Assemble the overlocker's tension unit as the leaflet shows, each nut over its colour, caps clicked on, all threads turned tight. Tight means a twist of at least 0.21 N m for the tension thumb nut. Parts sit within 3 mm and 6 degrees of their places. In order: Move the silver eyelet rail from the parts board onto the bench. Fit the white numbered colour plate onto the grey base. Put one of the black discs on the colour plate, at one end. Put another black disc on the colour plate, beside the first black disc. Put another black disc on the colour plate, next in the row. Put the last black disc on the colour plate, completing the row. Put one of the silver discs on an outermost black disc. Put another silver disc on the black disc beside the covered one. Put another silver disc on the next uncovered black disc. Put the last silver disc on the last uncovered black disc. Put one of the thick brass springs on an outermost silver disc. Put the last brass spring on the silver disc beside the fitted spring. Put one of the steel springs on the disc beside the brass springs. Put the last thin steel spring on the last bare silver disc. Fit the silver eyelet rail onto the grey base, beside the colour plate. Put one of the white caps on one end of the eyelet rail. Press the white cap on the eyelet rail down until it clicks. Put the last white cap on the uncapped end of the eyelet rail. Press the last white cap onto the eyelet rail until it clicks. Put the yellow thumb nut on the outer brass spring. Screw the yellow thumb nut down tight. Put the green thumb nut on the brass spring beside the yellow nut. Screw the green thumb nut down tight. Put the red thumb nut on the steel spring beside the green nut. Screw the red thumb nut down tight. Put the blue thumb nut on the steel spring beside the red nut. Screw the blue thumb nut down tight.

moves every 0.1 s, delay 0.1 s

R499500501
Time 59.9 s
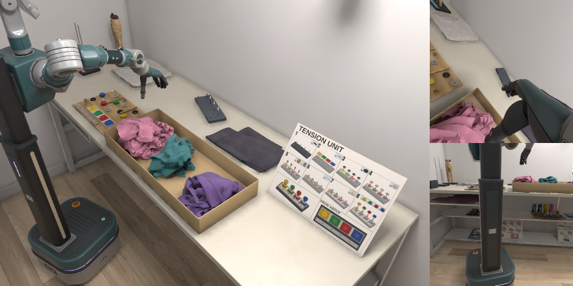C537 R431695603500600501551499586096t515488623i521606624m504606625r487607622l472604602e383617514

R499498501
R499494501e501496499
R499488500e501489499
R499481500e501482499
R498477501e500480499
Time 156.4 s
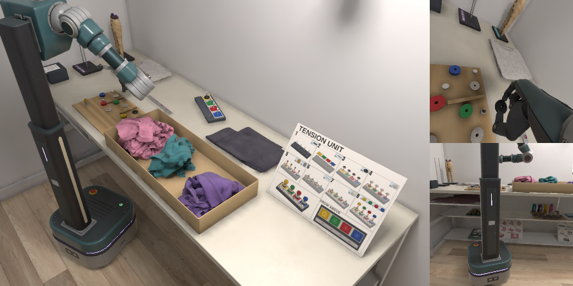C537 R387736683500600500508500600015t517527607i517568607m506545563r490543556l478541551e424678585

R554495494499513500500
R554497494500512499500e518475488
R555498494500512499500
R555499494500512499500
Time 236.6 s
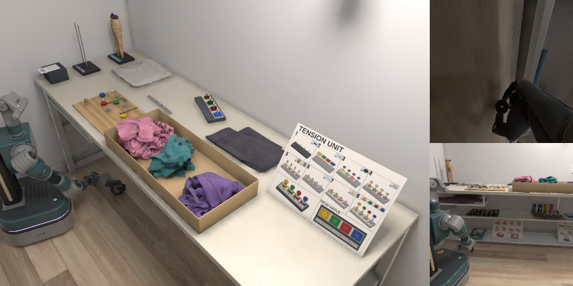C537 R338954704559562448566500575015t517527606i517568607m506545566r490542558l478541553e288879640

R500500500t500503499i501496499
R499500501
R498501502
R498501502
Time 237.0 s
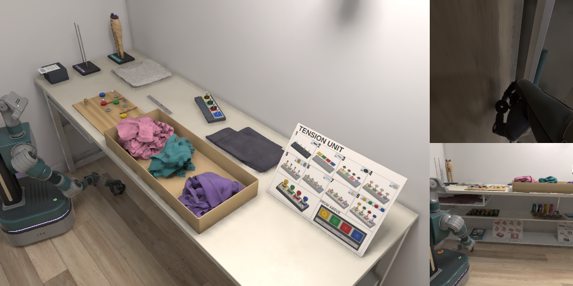C537 R338955705559562448566500575015t516527606i518568607m506545565r490543558l478541553e287879641

R497501502r500499501
R497501502
R497502502t501504499i500495498r499500500l500500499
R498501502t501503499i500497499
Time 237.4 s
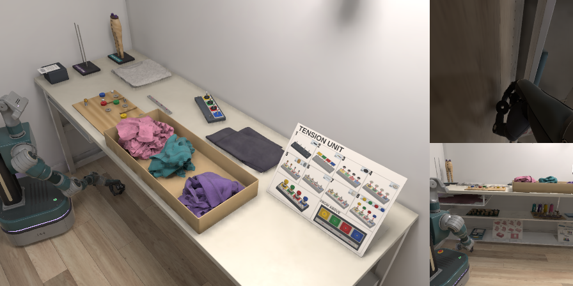C537 R337955705559562448566500575014t516527606i518567607m506545565r490542558l478541553e286879642

R498501502l501500500
R499501501m500500501
hold
Rr500500501
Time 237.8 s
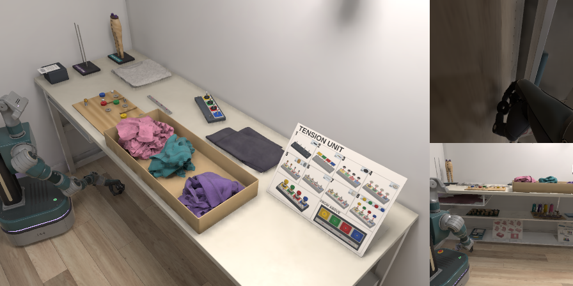C537 R336956706559562448566500575014t516527606i517567607m506545565r490542558l479541553e286879643

hold
Rt501505498i500496499m500500499r500500499
R499500501i501495499m500500498l500500499
R497500502i500496499e501498504
R495500504t500501500i500499500m500500501r500500501e500497505
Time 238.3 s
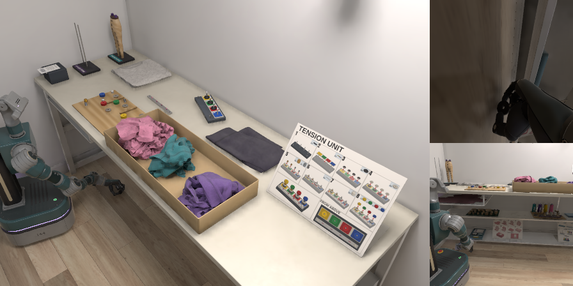C537 R336956706559562448566500575014t516527606i517566607m506545564r490542558l478541552e286879643

R495499505t500499500i500501500l500500501
R494499506t500498500i500502500
R493499506t500497500i500503500e499498507
R494499505t499497500i499504500e500497507
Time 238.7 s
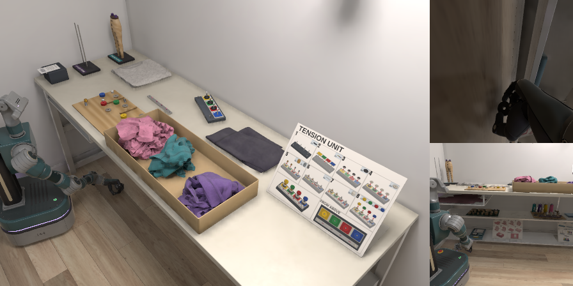C537 R334956708559562448566500575016t516526606i517567607m506545566r490542559l478541553e285878646

R494499505t499493500i499507500m500499503r500500502l501499502e500497507
R494498505m500499505r500499504l501498503e499498506
R494497506t500496500m500500506r500499504l500499502
R496495505m500500505r500498503l500500502
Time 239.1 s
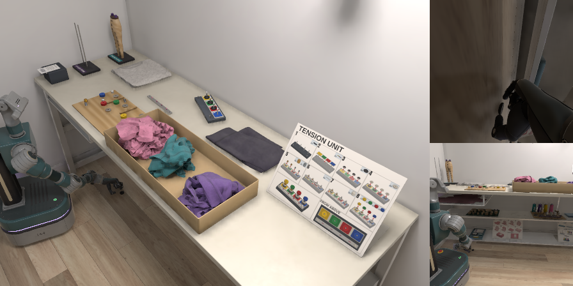C537 R331955710559562448566500575025t516519606i516574607m506544569r490542562l479540555e285877648

R496494503i500501501r500499503l500500502
Rm500500502r500499503
Rm500500501l500500502
R500500500
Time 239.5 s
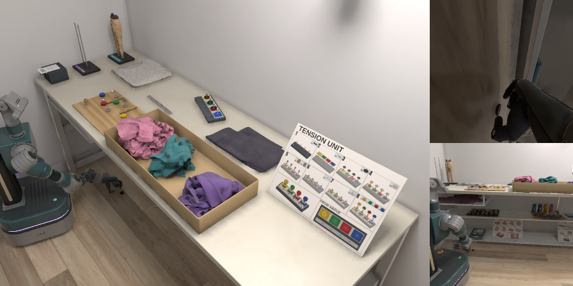C537 R330954711559562448566500575027t516518606i516576608m506544574r490540566l478539558e285877648

Rl501500502
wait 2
R502496499501500501500t500501500i500499500
R503494498503500503500t500503500i500496499m500500499r500500499l500500499
R507494496504500505500t500501500i500499500m500500501r500501500l500499500
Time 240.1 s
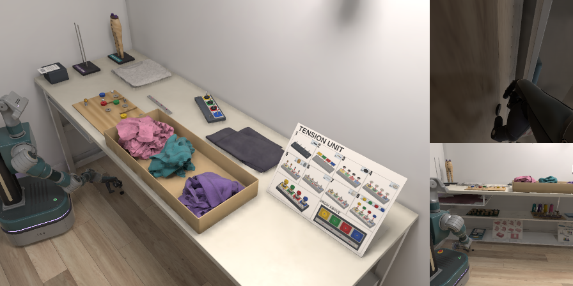C537 R330953711559563449566500575026t516519606i516575608m506544574r490540566l479539559e287877646

R508497495505500507500t501503499i501497499m500500499r500500499l500500499
R509498495506500507500t501500500i500500501m500500501r500500501l500500501
R509498495506500507500t500501500i500498500m500500499r501500500
R509498495506500507500t500503500i500495499m500500498r500500498l500500498
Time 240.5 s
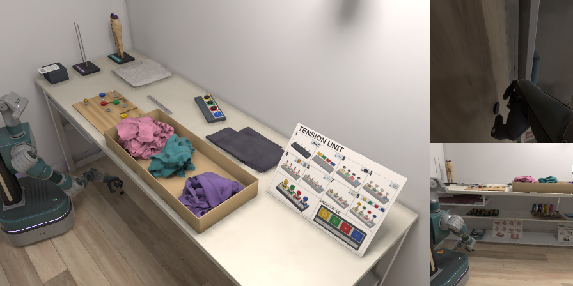C537 R333952710552572454566500575022t517521606i517573608m506544574r490540566l478539559e292877638

R510498495506500506500t500500501i500501500m500500501r499500500l501500500
R508499495506500506500t500499500i500502500m500500501r500500501
R507499496505500505500
Rl500500501
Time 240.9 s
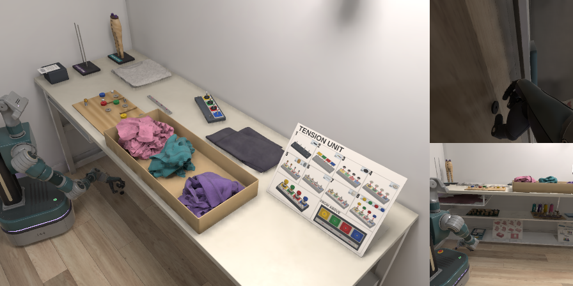C537 R337952708545580460566500575022t516521607i517573607m506544574r490540566l479539559e296877632

hold
hold
hold
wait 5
R500501500499498498500
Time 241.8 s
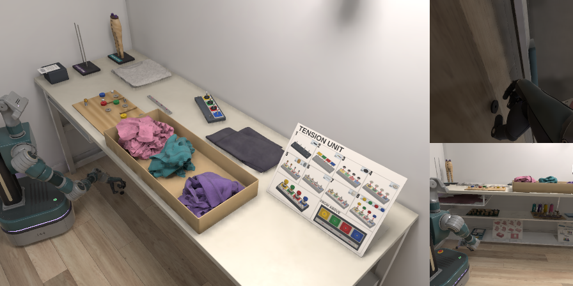C537 R337952708544581461566500575023t516521606i517573607m506544574r491540566l479539560e296877632

R501502500497496496500
R501502499496495495500
R502502499495495494500
R502502499495495494500
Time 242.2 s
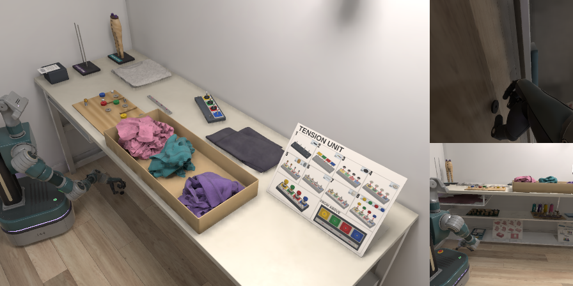C537 R338953707552576460561500579023t516521606i517573607m506544574r491540566l479539560e295877632

R502502499495494494500
R502502499496494493500
R502503499496495493500
R501503499496495494500
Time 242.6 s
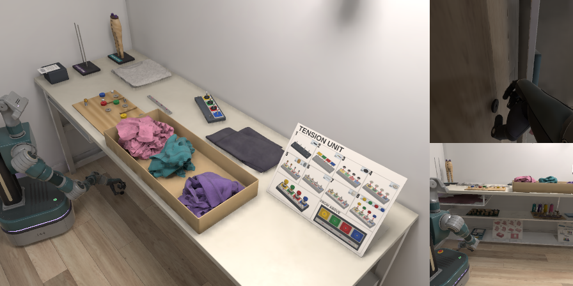C537 R339953707561568460555500584023t516521606i517573607m506544574r491540566l479539560e295877634

R501502499497496496500
hold
hold
R500499500500500499500
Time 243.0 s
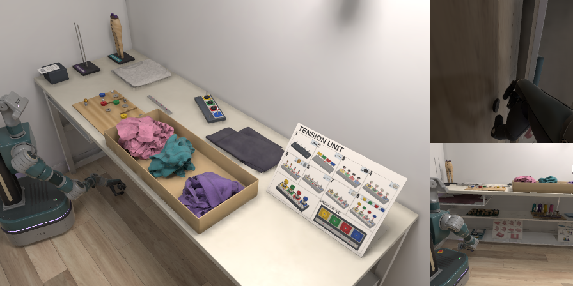C537 R339954707565565461552500586023t516521606i517573607m506544574r491540566l479539560e294877634

hold
hold
R500500500
R500502500
R500503500
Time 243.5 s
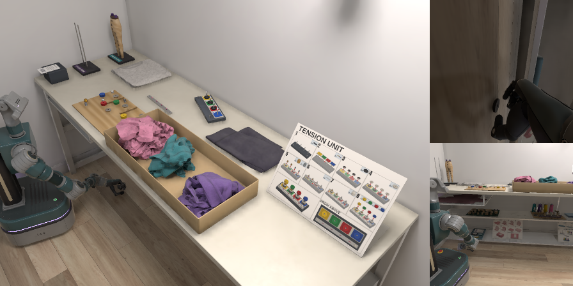C537 R340954707566564461552500586023t516521606i517573607m506544574r491540566l479539560e294877634

R500504500
R500504500
hold
R500502500
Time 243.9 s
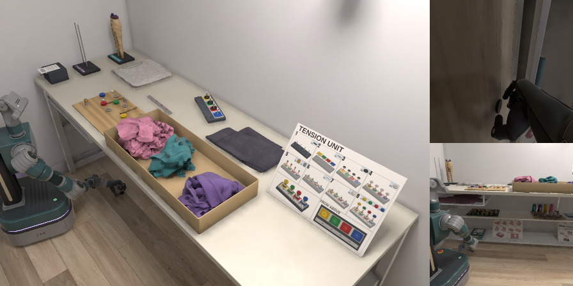C537 R340956707566564460552500586023t516521606i517573607m506544574r491540566l479539560e293878635

R500502500
R499502500
R500502500
R500502500
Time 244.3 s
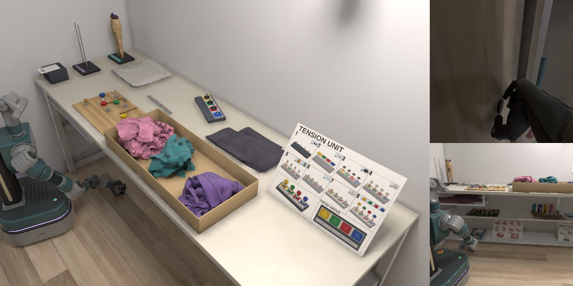C537 R339957707566564461552500586023t516521606i517573607m506544574r491540566l479539560e293878636

R500502500
hold
R500499500
hold
hold
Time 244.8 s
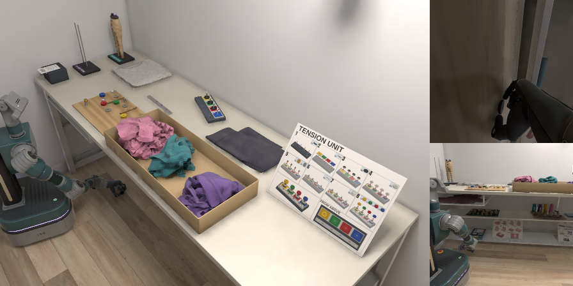C537 R340957707566564461552500586023t516521606i517573607m506544574r491540566l479539560e293878636

R500500500
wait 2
Rt501504500i500496500
R500501500t501505500
Ri501495500
Ri501495500
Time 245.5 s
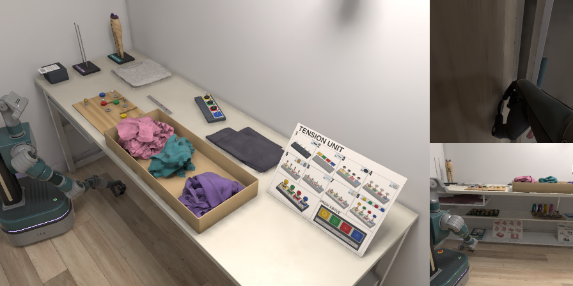C537 R340957707566564461552500586018t516524606i517570607m506544574r491540566l479539560e293878636

Rt501502500
Rt501502500i501495500
Rt500499500i500499500
Rt500501499i500496498m500500499r500500498l500500498
Rt501504498i501494497m500500497r500500497
Rt501506498i501493497l501500497
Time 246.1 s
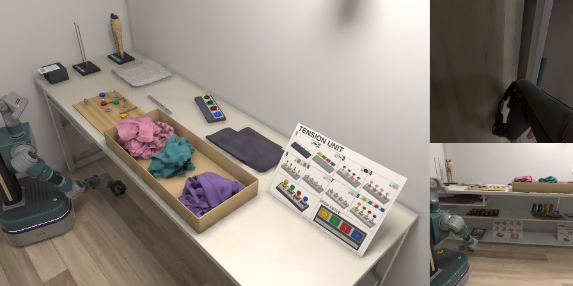C537 R340957707566564461552499586016t516525606i517568607m506544573r491540565l479539559e293878636

Rt501506499i501493498m500500497r500500497l501501497
Rm500500497r500500497
Rt501506499m500500497l500500498
Ri501493498m500500497r499500497l500500498
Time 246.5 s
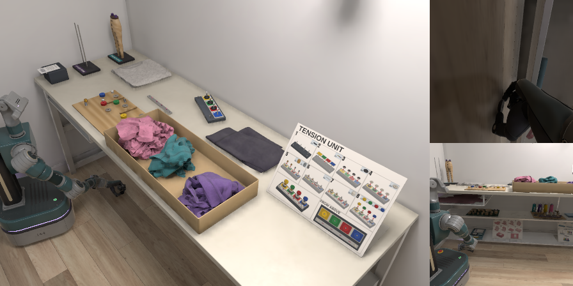C537 R340957707566564461552500586014t517526606i517567607m506544569r491540562l479540556e293878636

Rt501506498m500500497l500500498
R500500499
R500499499m500500497r500501497l500501498
R500497499
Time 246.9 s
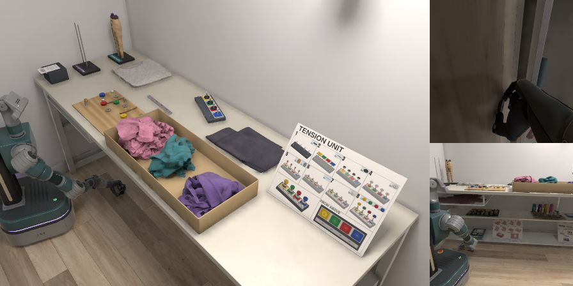C537 R340957707566564461552500586014t517527606i517567607m506544566r490540559l479540554e293878636

R500496499t500505499m500501497l500501498
R501495500t500502499i501496499r500501499
R501496500m500501500r500502500
R500497500m500500502r500501501l500500501
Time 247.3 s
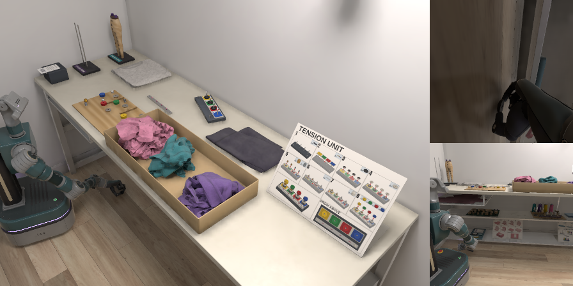C537 R340955707566564461552500586015t517526606i517567608m506545563r490541557l478541551e293878635

hold
hold
hold
R500500500503500506500
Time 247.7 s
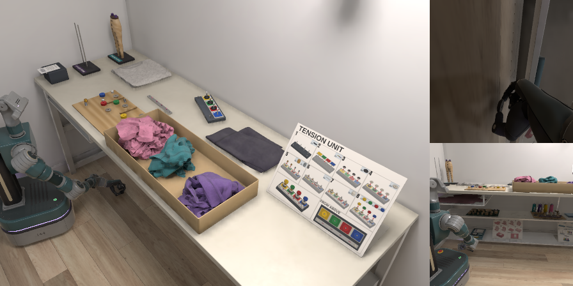C537 R340955707566564461552500586015t517526606i518567608m506545565r490542558l478541552e294878634

R500499499507500513500
R500498499510500516500m500500501r500500501l501500501
R499498500510500516500
R499499500510500516500
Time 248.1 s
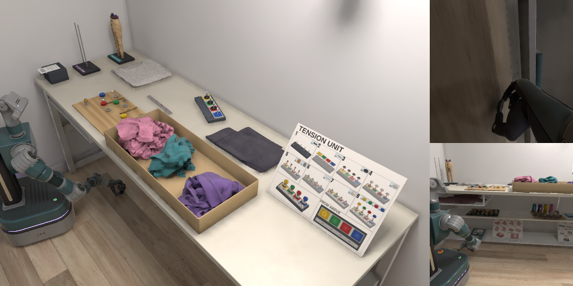C537 R339955707551580469551500586015t517526606i518567608m506545566r490542559l479541553e298877627

R500498499510500516500i500496499
R500499499510500516500
R499499500509500516500
R499499499509500516500e511492487
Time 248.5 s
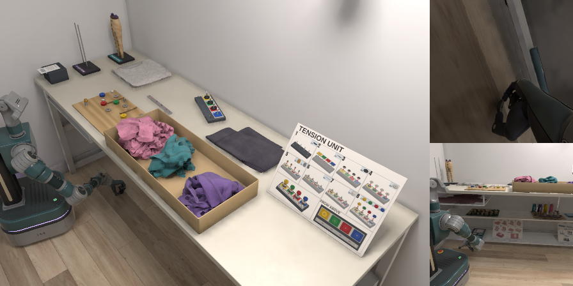C537 R338956707531593481551500586015t517526606i517567608m506545566r490542559l479541553e301875620

R499498499510500515500
R499499499510500516500
R499499500510500516500
R500499499509501516500
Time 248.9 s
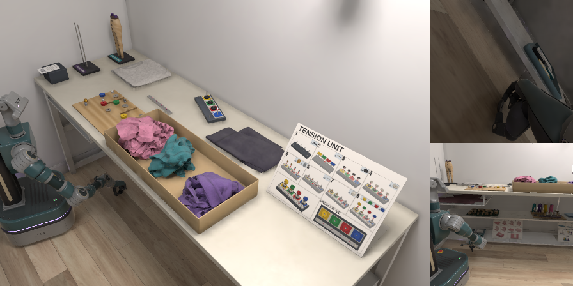C537 R337956707510599494551500586015t517526606i517567608m506545566r490542559l479541553e306872615

R499499499509500516500r500500499
R499499499510500516500t499502499
R499500500510500516500i501495498
R499500500509500515500i501496498m500500499l500500499
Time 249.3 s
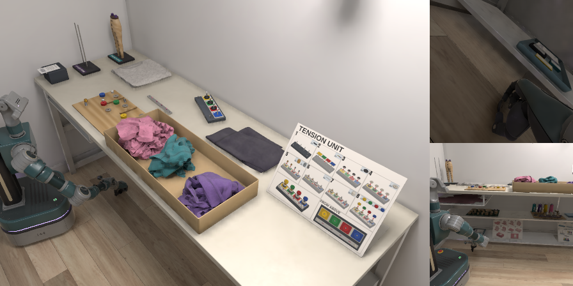C537 R335956708487599507551500586015t517526606i517567608m506545566r490542558l479541553e311867613

R500500499507500513500i501495498
R499500499507501512500
R499500500507501512500i500496499
R499500500507501512500
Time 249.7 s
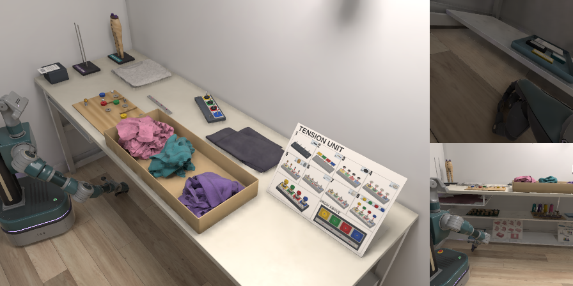C537 R335956708471594517552500586015t517526606i517567608m506545565r490542558l478541552e314863615

R498499500508500514500m500500501l500500501
R498499500509500515500
R498499500508500511500
hold
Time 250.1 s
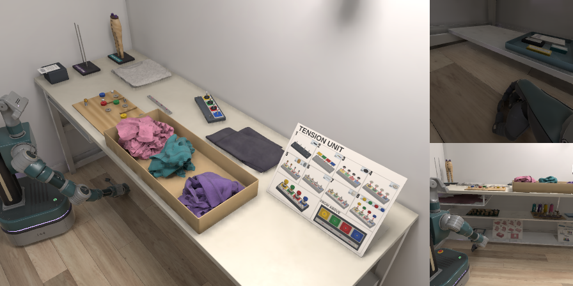C537 R334955708454585527552500586015t517526606i517567608m506545566r490542558l478541553e307870616

R499500500501500501500
hold
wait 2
R500500500
R500501500
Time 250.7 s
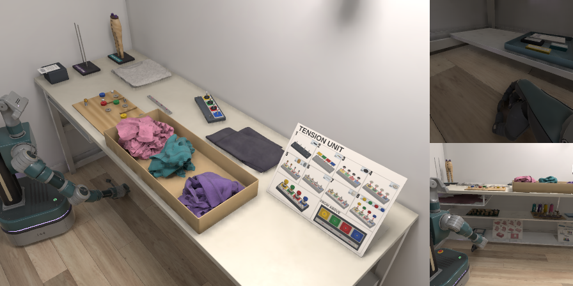C537 R333956708453584528552500586015t517526606i517567608m506545566r490542558l478541553e307871616

hold
R500502500
R500502500
hold
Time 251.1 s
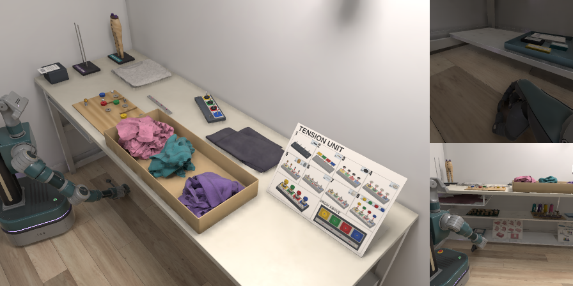C537 R333956708453584528552500586015t517526606i517567608m506545566r490542558l478541553e306871617

R500499500i501495498
Rm500500499l501500499
hold
hold
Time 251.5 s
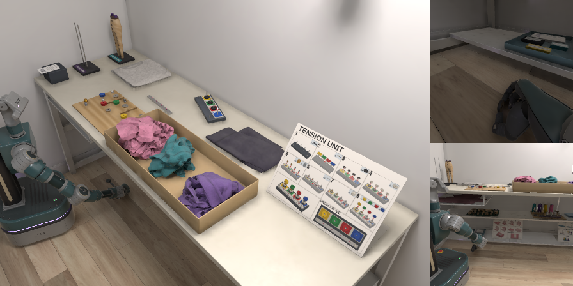C537 R333956708453584528552500586015t517526606i517567608m506545565r490542558l479541553e307871617

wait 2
R500500499i501496499
R501500499
R502500498m500500501l500500501
R503500498
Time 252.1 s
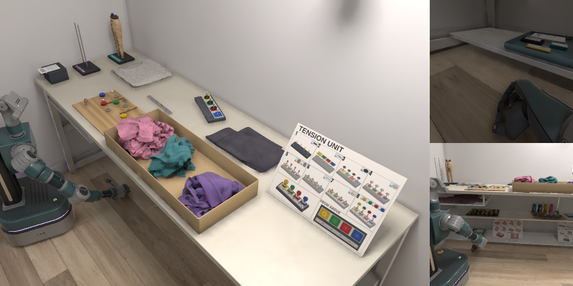C537 R334956708453584528552500586015t517526606i518567608m506545565r490542558l479541552e307871617

R503500498
R503500498
R503501498
R503501499
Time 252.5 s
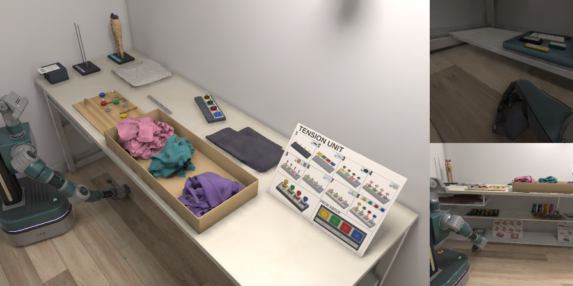C537 R335956707453584528552500585014t517526606i518567608m506545566r490542558l479541553e306871617

R502501499
R502501499
R501500499
Rt501503499i500497499r500500501
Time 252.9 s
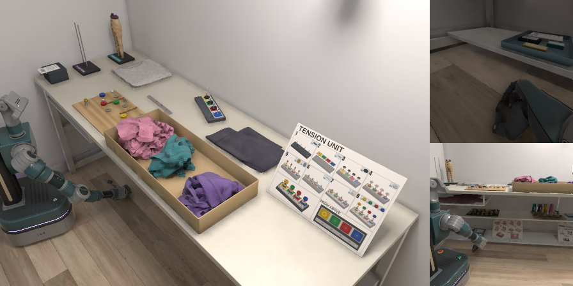C537 R336957707453584528552500585014t517526606i518566607m506545566r490542558l479541553e306871618

hold
hold
R497498498505502502500
R495496496510505505500
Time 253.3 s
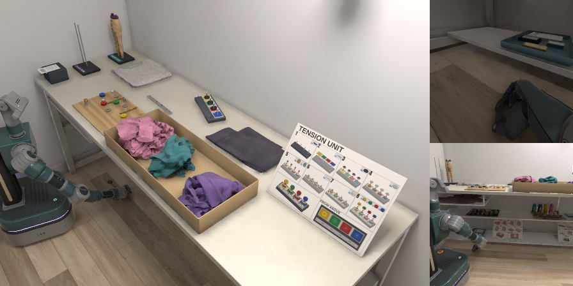C537 R336957707453584528552500585014t518527607i518566607m506545566r490542559l479541553e306872617

R493495493513506507500
R494494494513506506500t499503498
R494495494513507506500
R494495495512507507500
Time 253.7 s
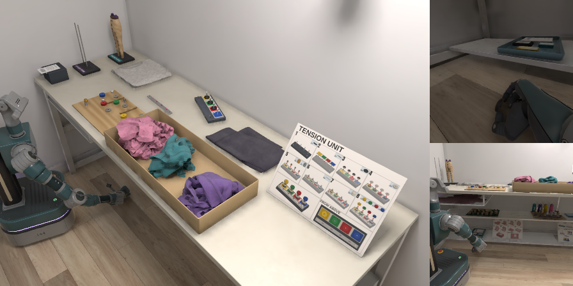C537 R333954705450573546559490580013t517527607i518566607m506545566r490542559l479541553e299877613

R493495494512507507500
R493494494513507506500
R493495494513507506500
R494495495513506506500
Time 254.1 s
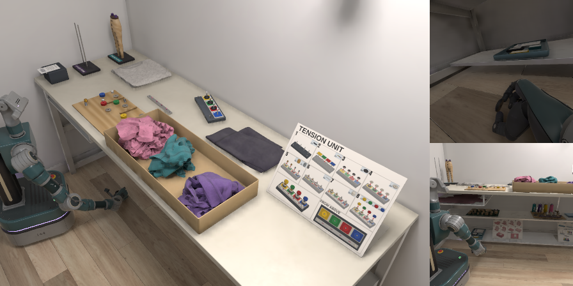C537 R331952703449558563568483571013t517527606i518566607m506545566r490542559l479541553e291881611

R494495495513506506500
R494495495512506506500
R495497497507504504500
hold
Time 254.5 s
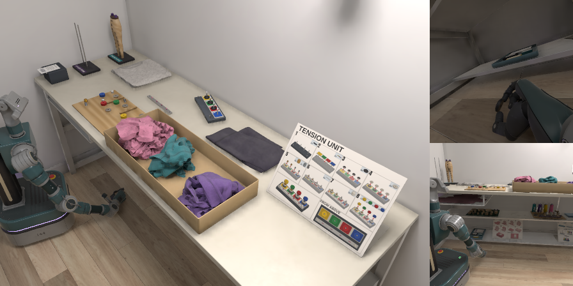C537 R328949702450542576575477562013t517527606i518566607m506545566r490542559l479541553e286884612

hold
R501499500500500500500
hold
R500500500
R499501500t500502499i500497500
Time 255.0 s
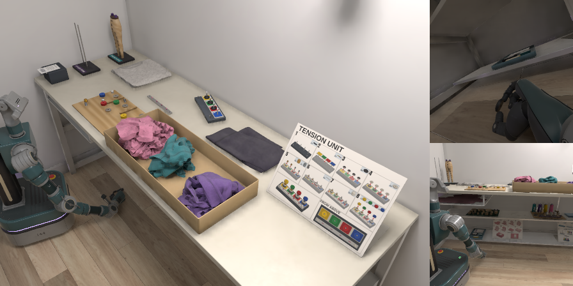C537 R328949702450541576576478561013t517527606i518566607m506545566r490542559l479541553e286884612

Rt500501500i500499500
Rt500499500i500501500
Rt500498500
Rt500498500i500502500
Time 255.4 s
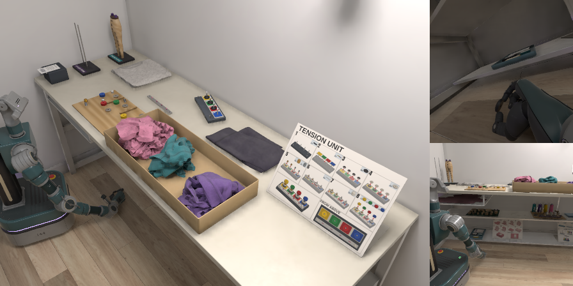C537 R328950702450541576576478561015t517526607i517567608m506545566r490542559l479541553e286884612

Rt500497500i500503500
Rt499495500i499506500m500500501r500500501l500500501
Rm500499504r500500502l500498503
Rm500500505r499500503l500499504
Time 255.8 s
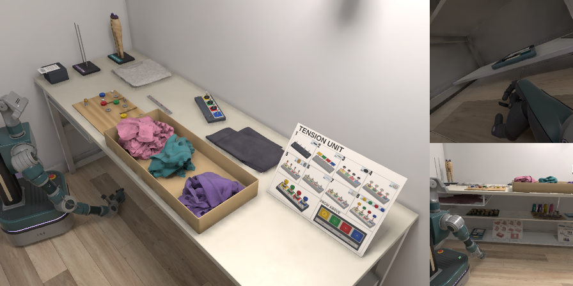C537 R328950702450541576576478561022t516521607i517572608m506544567r490542560l478541555e286884612

Rm500500505r499500503l500499504
Rm500500504r500500502l501499503
Rm500499503r500500502l500500502
Rr500500502l501500501
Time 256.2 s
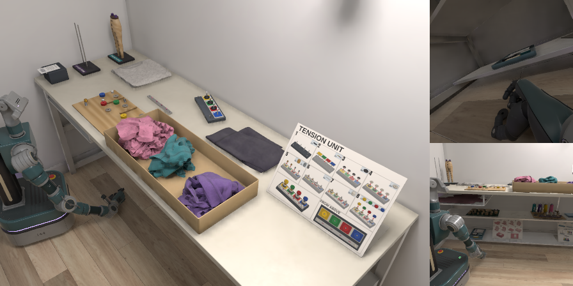C537 R328950702450541576576478561023t516521607i516573608m506544573r490542563l479539559e286884612

Rm500500501l500500501
Rr500499501
Rr500499501
R501497501495497497500
R501494502491493493500r500499501
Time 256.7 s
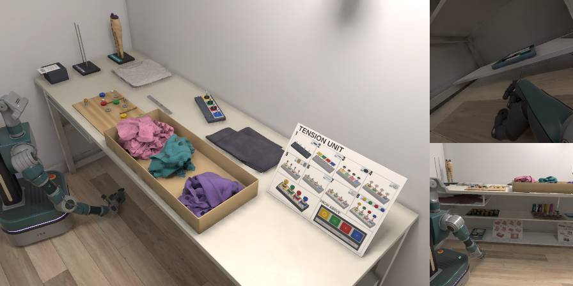C537 R328950702450544575575478563023t516520607i516573608m506544574r490541565l478539560e287884611

R501494502489491491500
R500496502488491491500
R500497502488492491500
R501496503488492491500
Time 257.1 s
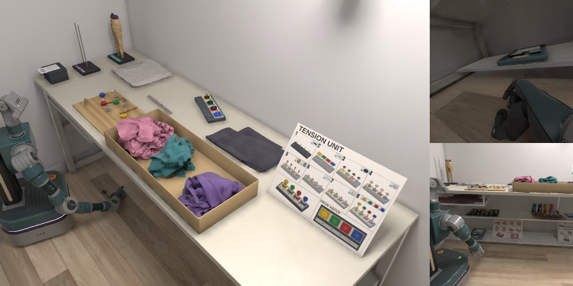C537 R328948702448561560564480575023t516520607i516573608m506544574r490540566l478539560e292881605

R500496503488491491500
R500496503488491491500
R500497503488491491500e524483497
R500497503488492491500
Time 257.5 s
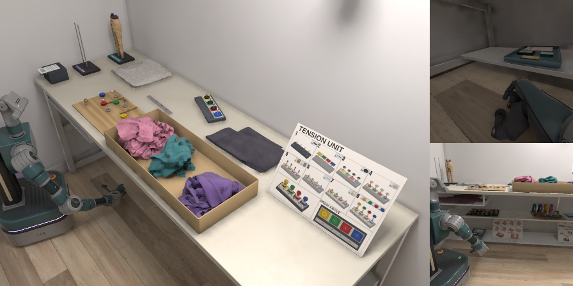C537 R328948702451576542552487585023t516520607i516573608m506544574r490540566l478539560e300875603

R500496503488492491500
R499497502488491492500
R500497503488491492500
R500498502488492491500
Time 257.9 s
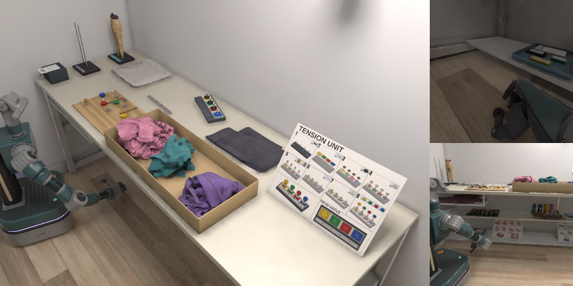C537 R329947703457587523540496592023t516520607i516573608m506544574r490540566l478539560e310868605

R499498502489496487500
R498499501491499484500
R496498501493501484500e514483501
R496498501493501485500e505494500
